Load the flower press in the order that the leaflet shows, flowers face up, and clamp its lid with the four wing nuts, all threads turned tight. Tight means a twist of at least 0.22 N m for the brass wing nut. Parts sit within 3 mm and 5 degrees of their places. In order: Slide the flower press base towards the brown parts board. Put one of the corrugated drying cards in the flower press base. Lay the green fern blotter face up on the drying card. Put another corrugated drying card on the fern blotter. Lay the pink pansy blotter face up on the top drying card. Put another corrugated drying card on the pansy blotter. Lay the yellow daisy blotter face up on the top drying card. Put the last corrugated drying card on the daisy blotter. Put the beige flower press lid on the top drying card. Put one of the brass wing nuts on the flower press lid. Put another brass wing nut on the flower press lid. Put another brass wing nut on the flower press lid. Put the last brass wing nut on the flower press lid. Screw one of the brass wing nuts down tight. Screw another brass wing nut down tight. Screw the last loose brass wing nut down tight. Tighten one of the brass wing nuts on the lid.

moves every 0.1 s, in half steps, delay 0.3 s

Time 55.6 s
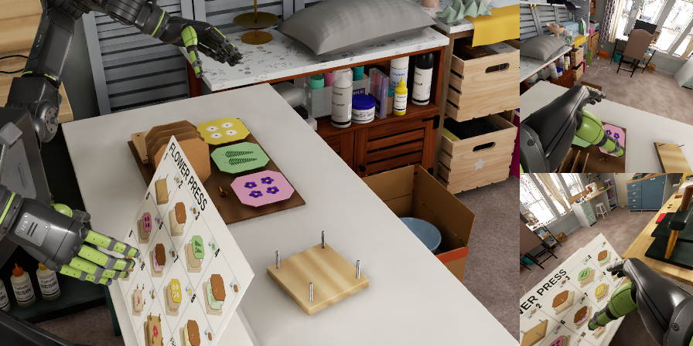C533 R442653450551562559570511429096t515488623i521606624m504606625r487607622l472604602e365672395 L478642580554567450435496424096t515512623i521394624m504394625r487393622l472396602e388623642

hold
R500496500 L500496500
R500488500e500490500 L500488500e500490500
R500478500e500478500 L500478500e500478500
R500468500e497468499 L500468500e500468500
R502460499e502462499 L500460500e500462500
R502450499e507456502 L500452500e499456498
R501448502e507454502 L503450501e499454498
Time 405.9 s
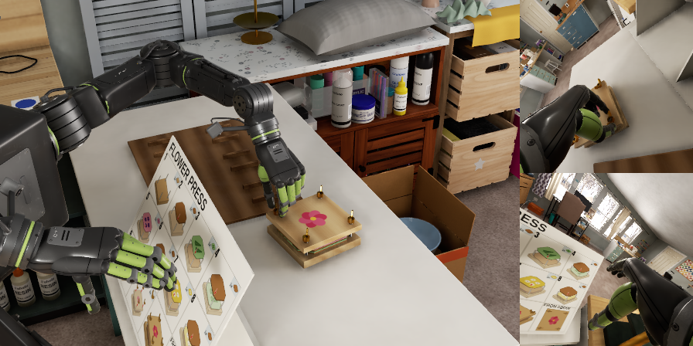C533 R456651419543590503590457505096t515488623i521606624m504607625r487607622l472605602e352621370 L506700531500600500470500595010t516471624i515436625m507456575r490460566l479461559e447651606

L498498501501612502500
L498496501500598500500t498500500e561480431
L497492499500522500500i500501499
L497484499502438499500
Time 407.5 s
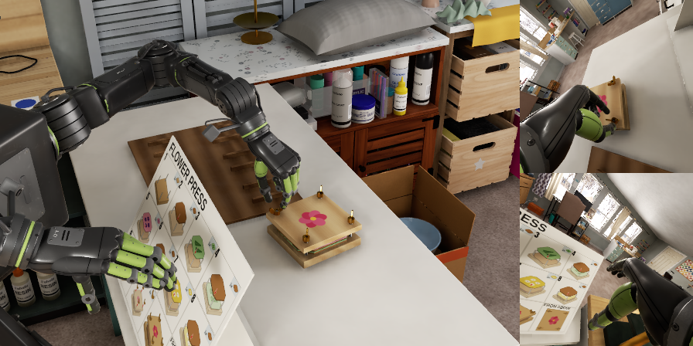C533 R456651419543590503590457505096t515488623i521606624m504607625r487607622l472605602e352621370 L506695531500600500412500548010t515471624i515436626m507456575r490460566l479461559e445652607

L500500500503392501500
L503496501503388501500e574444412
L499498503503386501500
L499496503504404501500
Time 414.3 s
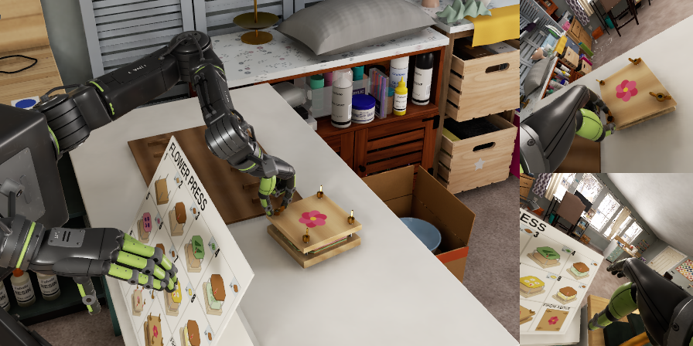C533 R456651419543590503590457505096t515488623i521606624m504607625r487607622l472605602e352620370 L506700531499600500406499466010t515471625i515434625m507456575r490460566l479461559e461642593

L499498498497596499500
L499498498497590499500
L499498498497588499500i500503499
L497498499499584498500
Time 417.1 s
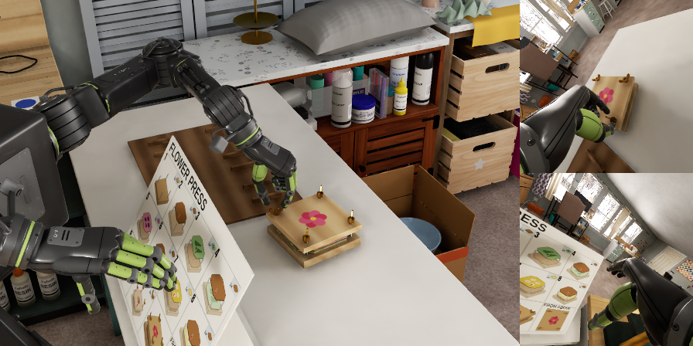C533 R456651419543590503590457505096t515488623i521606624m504607625r487607622l472605602e352620370 L506695531500600499400500508010t515471624i515436626m507456575r490460566l479461559e450648604

L500498500503386501500
L499496503503400501500
L496498501503442503500e529486454
hold
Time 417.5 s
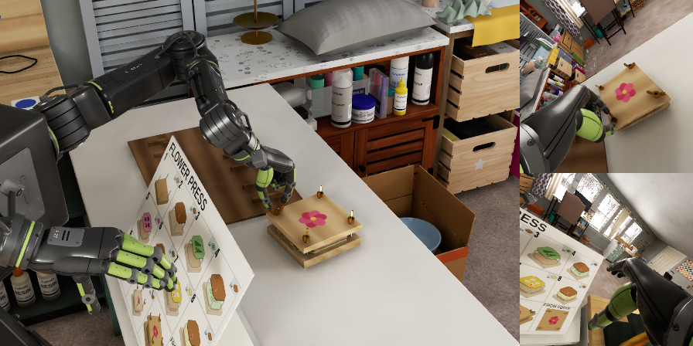C533 R456651419543590503590457505096t515488623i521606624m504607625r487607622l472605602e352620370 L507695531501600499426500433010t515471624i515436626m507456575r490460566l479461559e465639588

hold
hold
hold
hold
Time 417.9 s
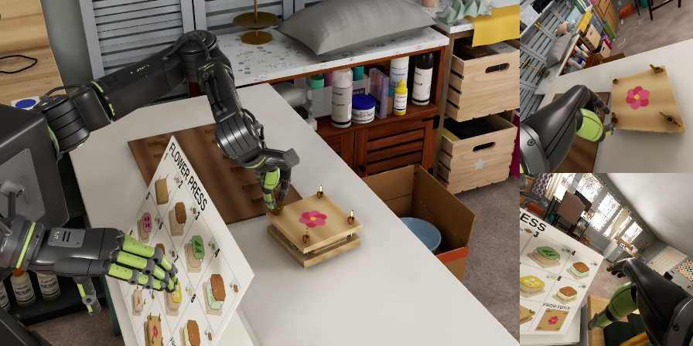C533 R456651419543590503590457505096t515488623i521606624m504607625r487607622l472605602e352620370 L506695531500600500445500417010t515471624i515436626m507456575r490460566l479461559e468638582

L500498500
hold
hold
hold
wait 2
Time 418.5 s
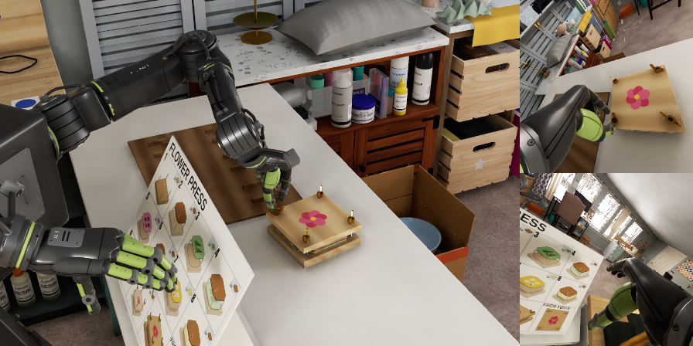C533 R456651419543590503590457505096t515488623i521606624m504607625r487607622l472605602e352620370 L507695531499600500445500417010t515471624i515436626m507456575r490460566l479461559e468638582

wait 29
L498516501499500498500
L496530501499508498500
L496524501500548500500
L498508501500592500500e453518569
L497500499499614498500e433526588
L496498499497616499500t499500500
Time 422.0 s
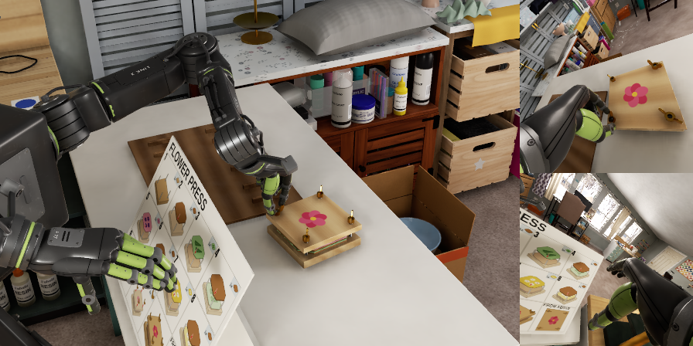C533 R456651419543590503590457505096t515488623i521606624m504607625r487607622l472605602e352620370 L507700531499600500426500432010t516471624i515435626m507456575r490460566l479461559e467640585

L497498499497610499500
L499498496499602498500
L499498496499596498500
L499498498497588499500i500502499
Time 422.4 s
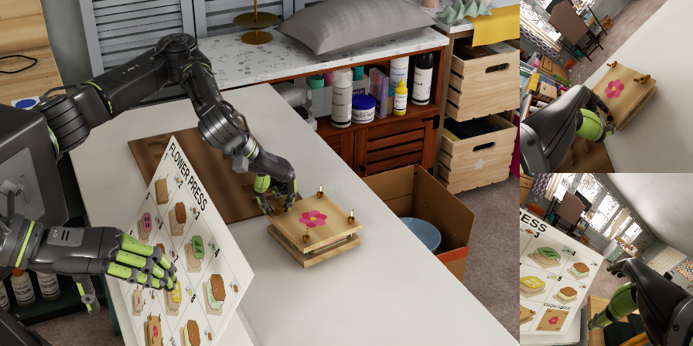C533 R456651419543590503590457505096t515488623i521606624m504607625r487607622l472605602e352621370 L506700531500600500400500499011t516471624i515434626m507456575r490460566l479461559e452648603

L499496498497584499500
L497498499499584498500
L498498501499584498500
L500498500499584498500
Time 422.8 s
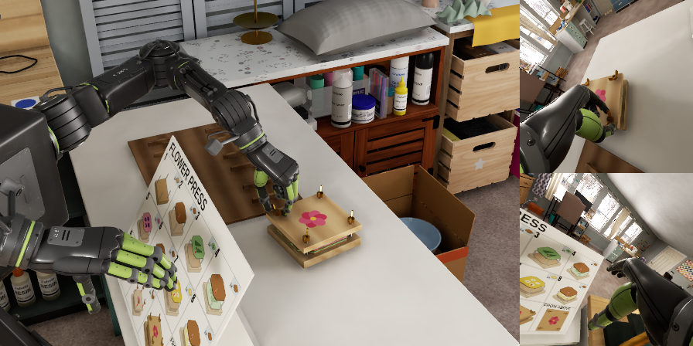C533 R456651419543590503590457505096t515488623i521606624m504607625r487607622l472605602e352621370 L506700531500600500421500561011t515471624i515435625m507456575r490460566l479461559e443653609

L498498501500586500500
L498496501502590499500
L498498501502596499500
L498498501500606500500e568476439
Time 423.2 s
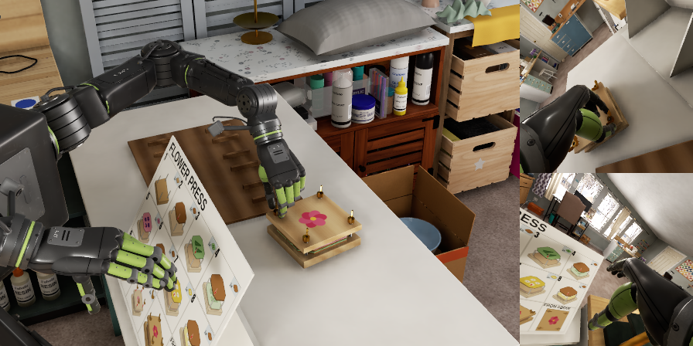C533 R456651419543590503590457505096t515488623i521606624m504607625r487607622l472605602e352620370 L506700531500600500472500596011t516471624i515435625m507456575r490460566l479461559e447651606

L497494499500580500500t499499500
L499486498500510500500t499499500
L497480499500454500500
L496474499499432498500
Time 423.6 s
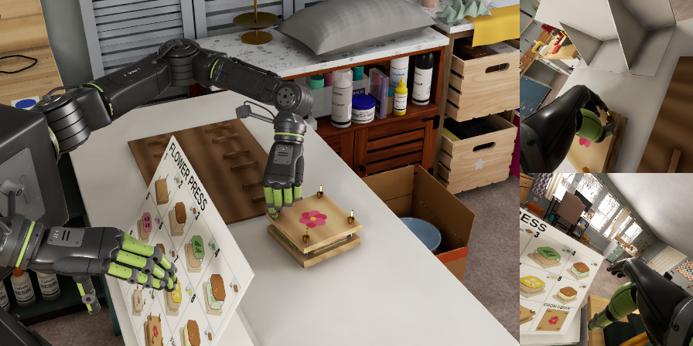C533 R456651419543590503590457505096t515488623i521606624m504607625r487607622l472605602e352621370 L506700531500600500539500592011t516472624i515435625m507456575r490460566l479461559e459647596

L501476497499442498500i500499501
L509478495498468501500
L525480492500486500500
L546480487500488500500
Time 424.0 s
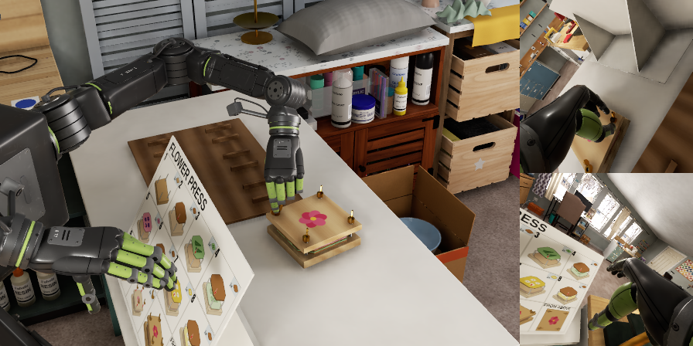C533 R456651419543590503590457505096t515488623i521606624m504607625r487607622l472605602e352621370 L507695531500600500498500600010t515471624i515435625m507456575r490460566l479461559e452649603

L566482482500484500500e535472465
L581486479501480497500e545474453
L591490476501478497500e550478443
L591498476502478499500e550484437
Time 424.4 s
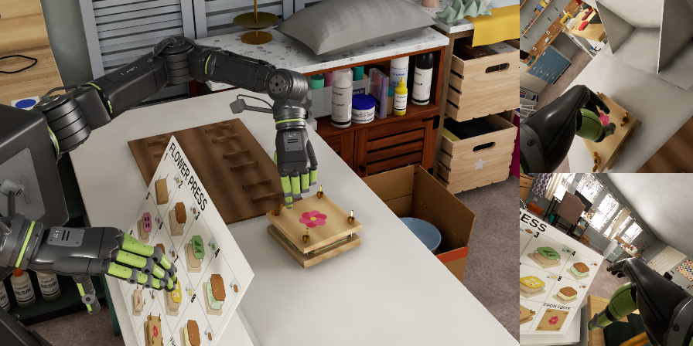C533 R456651419543590503590457505096t515488623i521606624m504607625r487607622l472605602e352621370 L516692528499600500489500599010t515471624i515435626m507456575r490460566l479461559e457646598

L585502477501478497500e547490438
L571508480499482498500e536498445
L550512485499486498500
L527514493
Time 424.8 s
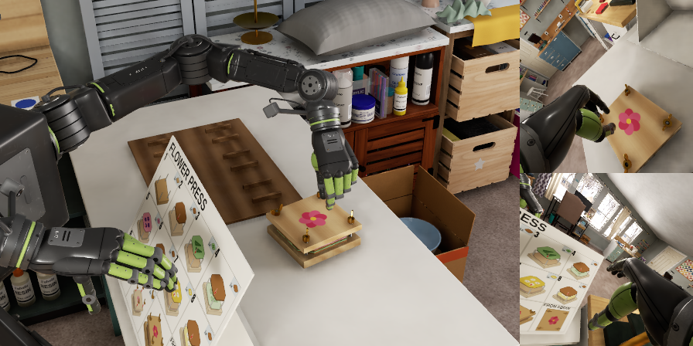C533 R456651419543590503590457505096t515488623i521606624m504607625r487607622l472605602e352621370 L535692523500600500473500596010t515471624i515435626m507456575r490460566l479461559e467642585

L510510499
hold
hold
hold
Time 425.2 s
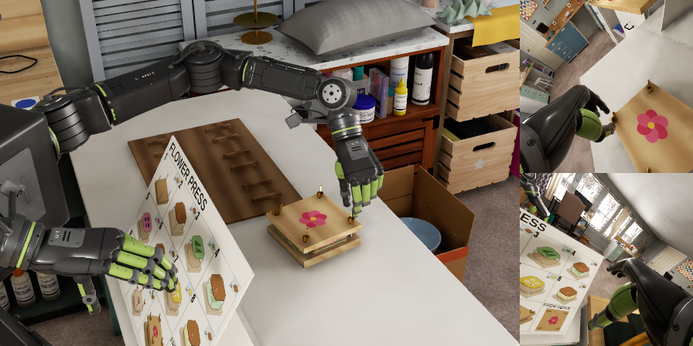C533 R456651419543590503590457505096t515488623i521606624m504607625r487607622l472605602e352620370 L543695521500600500467500595010t515471624i515435626m507456575r490460566l479461559e471643579

hold
hold
hold
L497496499
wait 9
L498496501500498500500
hold
hold
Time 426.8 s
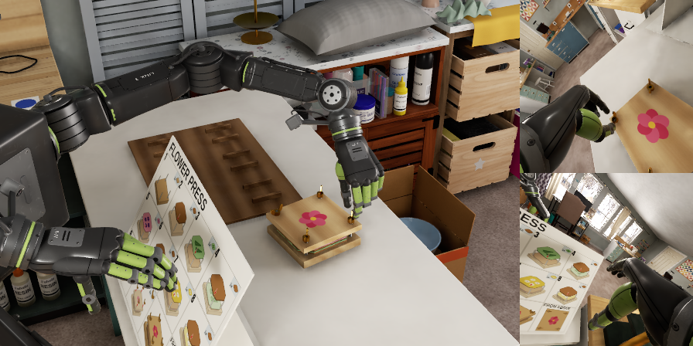C533 R456651419543590503590457505096t515488623i521606624m504607625r487607622l472605602e352620370 L543695520500600500467500595010t515471624i515435626m507456575r490460566l479461559e471643579

hold
L497498499
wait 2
L497506499
L497518497
L497520497502516499500
L495510497502540499500
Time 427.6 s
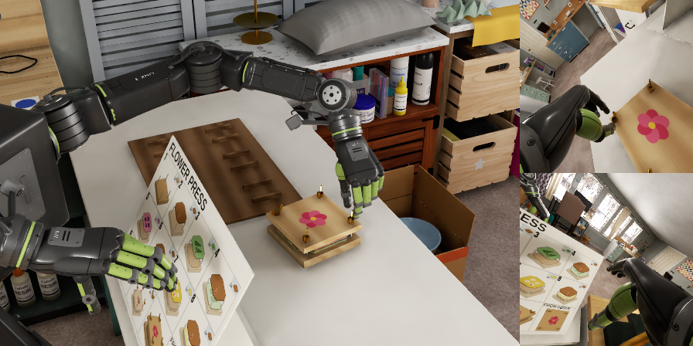C533 R456651419543590503590457505096t515488623i521606624m504607625r487607622l472605602e352620370 L543695520500600500467500594010t515471624i515435626m507456575r490460566l479461559e471643579

L497500497502556499500
L497496499501560502500
L497492499501538502500i500501499
L497486499500500500500t499500500
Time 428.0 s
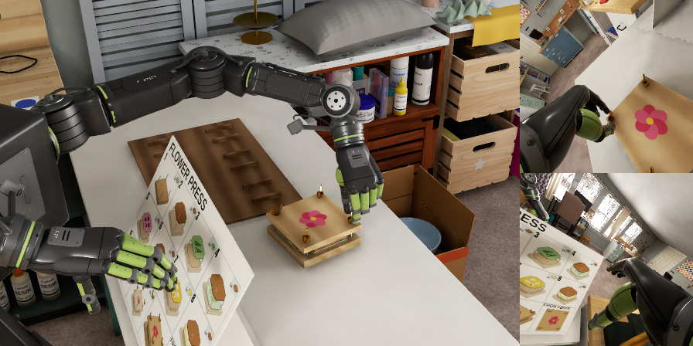C533 R456651419543590503590457505096t515488623i521606624m504607625r487607622l472605602e352620370 L543698520501600500485500599010t515471624i515435626m507456575r490460566l479461559e475646573

L496478501499476498500e487478532
L496474501499468498500
L497480499500474500500
L499490498
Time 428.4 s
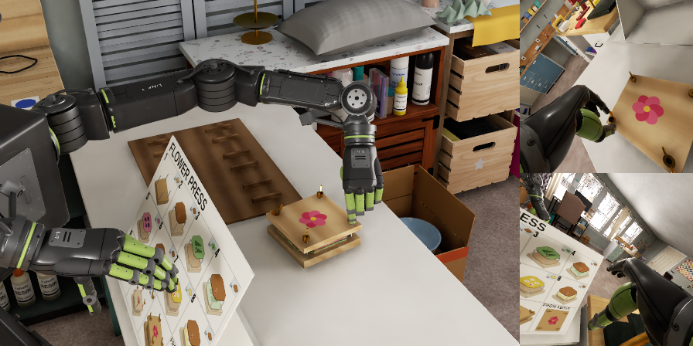C533 R456651419543590503590457505096t515488623i521606624m504607625r487607622l472605602e352621370 L543696520500600500499500600010t515471625i515436625m507456575r490460566l479461559e476645570

Lt501500500
hold
hold
hold
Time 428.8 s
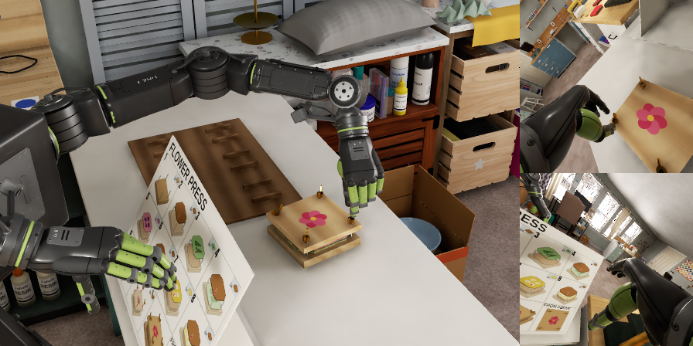C533 R456651419543590503590457505096t515488623i521606624m504607625r487607622l472605602e352621370 L543694520500600500487500599010t514471624i515436625m507456575r490460566l479461559e474644573

hold
L497498499500490500500
L497498499500476500500
L496496501499454498500
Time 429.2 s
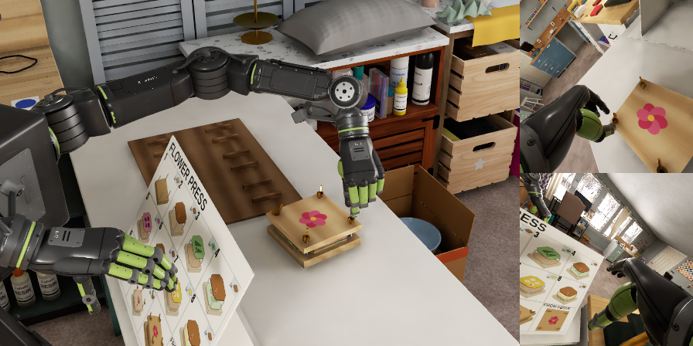C533 R456651419543590503590457505096t515488623i521606624m504607625r487607622l472605602e352621370 L543694520500600500488500599010t515471624i515436625m507456575r490460566l479461559e474644573

L497496503499434498500
L496496501497426499500e470474542
L497496497497426499500
L497496497498426501500
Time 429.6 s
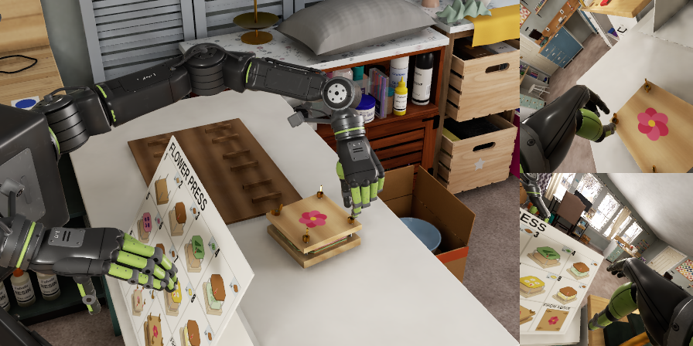C533 R456651419543590503590457505096t515488623i521606624m504607625r487607622l472605602e352621370 L543694520500600501463499593010t515471624i515436625m507456575r490460566l479461559e470642581

L497498497498426501500
L497498499500426500500e499488496
L497496499500422500500e508508491
L498496501500416500500
